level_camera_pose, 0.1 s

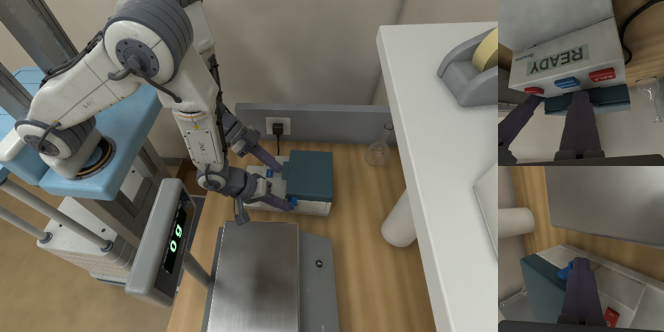R 24 645 344, 64 77 2, -76 63 17, 0. L 10 621 458, 69 62 -37, 47 0 88, 0. Camera 729, -9 79 60, 99 12 0
R506661336564577502424563517000 L502655364569562463547500588000

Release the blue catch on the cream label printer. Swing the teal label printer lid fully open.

R508661336564577502424563517000 L504656363569562463547500588000
